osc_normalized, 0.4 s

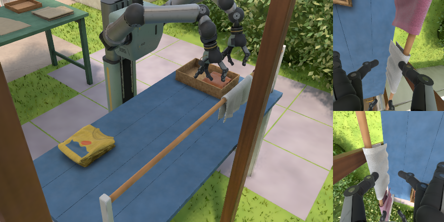R 678 -166 1143, 30 7 -95, -95 1 -30, 45, tips 0 -32 145, 23 103 129, 0 30 147, -23 101 131. L 684 45 1137, 29 -14 -95, 96 2 29, 46, tips 0 33 145, 23 -102 129, 0 -31 147, -23 -102 129. Base. Camera 1224 -1329 1908, -46 65 -61, 80 60 3

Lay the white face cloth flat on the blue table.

[0.243, -0.136, -0.024, 0.009, -0.043, -0.005, 0.29, 0.000, 0.000, 0.000, 0.000, 0.000, 0.000, 0.000, 0.000, 0.000, 0.000, 0.000, 0.000, 0.239, -0.084, -0.019, -0.024, -0.057, -0.002, 0.28, 0.000, 0.000, 0.000, 0.000, 0.000, 0.000, 0.000, 0.000, 0.000, 0.000, 0.000, 0.000, 0.000, 0.000, 0.000]
